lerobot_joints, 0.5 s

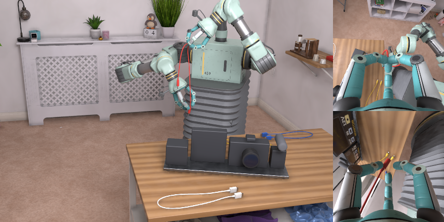R joints 75 39 -62 120 121 -94 -84, 430 -49 177, 3 54 -84, -98 -15 -14, 27, tips 0 -23 144, 18 10 144, -18 10 144. L joints 100 12 -39 92 -131 123 -73, 474 -47 483, 24 -66 -71, -50 -71 50, 0, tips 0 6 133, 7 -5 133, -7 -5 133. Torso joints 249. Base. Camera 2159 458 854, -88 -31 -36, -34 94 2
{"right_j1.pos": 74.5, "right_j2.pos": 38.6, "right_j3.pos": -62.1, "right_j4.pos": 120.1, "right_j5.pos": 121.1, "right_j6.pos": -94.4, "right_j7.pos": -84.1, "right_grip.pos": 19, "right_thumb_x.pos": 0.0, "right_thumb_y.pos": -22.7, "right_thumb_z.pos": 144.5, "right_index_x.pos": 17.8, "right_index_y.pos": 10.3, "right_index_z.pos": 144.0, "right_middle_x.pos": -17.8, "right_middle_y.pos": 10.3, "right_middle_z.pos": 144.0, "left_j1.pos": 99.8, "left_j2.pos": 12.3, "left_j3.pos": -38.7, "left_j4.pos": 92.0, "left_j5.pos": -130.7, "left_j6.pos": 122.6, "left_j7.pos": -73.5, "left_grip.pos": 0, "left_thumb_x.pos": 0.0, "left_thumb_y.pos": 6.4, "left_thumb_z.pos": 133.0, "left_index_x.pos": 7.1, "left_index_y.pos": -4.8, "left_index_z.pos": 133.1, "left_middle_x.pos": -7.2, "left_middle_y.pos": -4.7, "left_middle_z.pos": 133.4, "t1.pos": 248.7, "forward.pos": 0.0, "left.pos": 0.0, "turn_left.pos": 0.0}

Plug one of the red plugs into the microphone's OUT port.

{"right_j1.pos": 75.8, "right_j2.pos": 33.5, "right_j3.pos": -65.3, "right_j4.pos": 115.4, "right_j5.pos": 122.2, "right_j6.pos": -95.8, "right_j7.pos": -82.8, "right_grip.pos": 26, "right_thumb_x.pos": 0.0, "right_thumb_y.pos": -26.9, "right_thumb_z.pos": 147.1, "right_index_x.pos": 22.6, "right_index_y.pos": 13.4, "right_index_z.pos": 146.3, "right_middle_x.pos": -22.6, "right_middle_y.pos": 13.4, "right_middle_z.pos": 146.3, "left_j1.pos": 99.9, "left_j2.pos": 12.3, "left_j3.pos": -38.6, "left_j4.pos": 92.1, "left_j5.pos": -130.6, "left_j6.pos": 122.7, "left_j7.pos": -73.5, "left_grip.pos": 9, "left_thumb_x.pos": 0.0, "left_thumb_y.pos": -10.0, "left_thumb_z.pos": 119.2, "left_index_x.pos": -14.5, "left_index_y.pos": 8.3, "left_index_z.pos": 111.4, "left_middle_x.pos": 14.1, "left_middle_y.pos": 8.0, "left_middle_z.pos": 111.5, "t1.pos": 248.7, "forward.pos": 0.2, "left.pos": -0.1, "turn_left.pos": 0.0}
